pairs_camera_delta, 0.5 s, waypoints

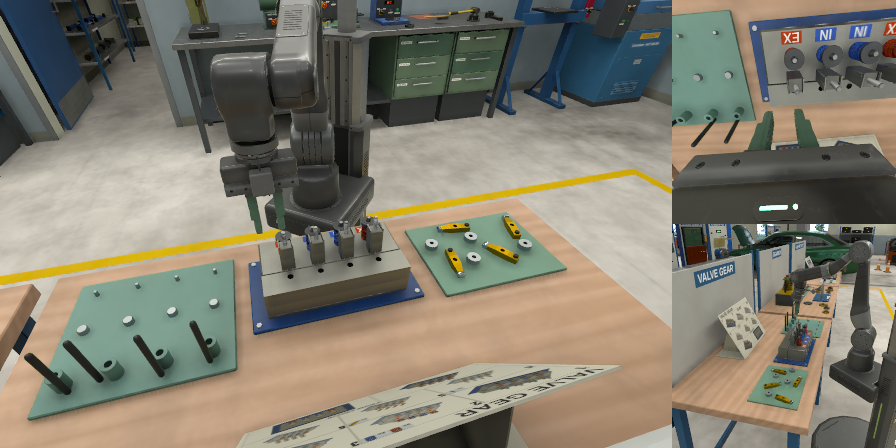R -113 -1 576, 4 82 57, 97 -18 19, 27. Base. Camera 561, -1 -78 -63

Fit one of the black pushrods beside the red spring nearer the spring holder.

position x=-177 y=+89 z=-66 rotation rx=+2.8 ry=-1.0 rz=+0.3 | base forward=+0 left=+0 turn_left=+0.0
